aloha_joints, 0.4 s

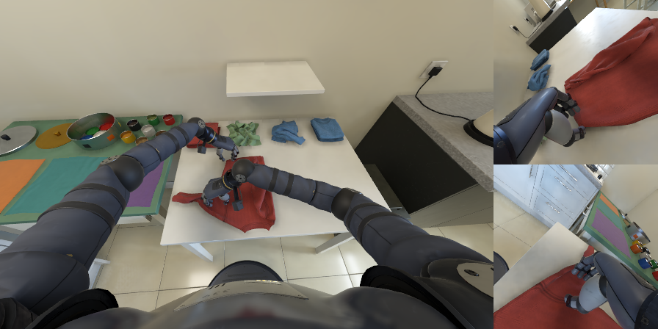R joints 42 16 -70 98 57 -62 -20, 400 90 55, 0 0 -100, 4 100 0, 42, tips 15 18 124, 21 75 126, 4 75 125, -12 76 122, -28 78 109. L joints 65 14 -79 43 106 -59 -71, 628 51 46, 0 0 -100, -7 100 0, 29, tips 15 -25 124, 21 -69 125, 4 -69 125, -12 -70 122, -27 -71 109. Torso joints 739. Base. Camera 124 -5 662, 60 -4 -80, -7 -100 0
[1.135, 0.244, -1.383, 0.750, 1.854, -1.024, -1.246, 0.30, 0.015, -0.025, 0.124, 0.021, -0.069, 0.125, 0.004, -0.069, 0.125, -0.012, -0.070, 0.122, -0.027, -0.071, 0.109, 0.737, 0.288, -1.226, 1.703, 1.002, -1.081, -0.355, 0.44, 0.015, 0.018, 0.124, 0.021, 0.075, 0.126, 0.004, 0.075, 0.125, -0.012, 0.076, 0.122, -0.028, 0.078, 0.109, 0.739, 0.000, 0.000, 0.000]

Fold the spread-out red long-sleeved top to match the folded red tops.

[1.133, 0.239, -1.381, 0.741, 1.853, -1.022, -1.252, 0.30, 0.015, -0.025, 0.124, 0.021, -0.069, 0.125, 0.004, -0.068, 0.125, -0.012, -0.069, 0.122, -0.027, -0.071, 0.109, 0.728, 0.270, -1.235, 1.685, 0.985, -1.068, -0.353, 0.43, 0.015, 0.018, 0.124, 0.021, 0.075, 0.126, 0.004, 0.075, 0.125, -0.012, 0.076, 0.122, -0.028, 0.078, 0.109, 0.739, 0.000, 0.000, 0.000]
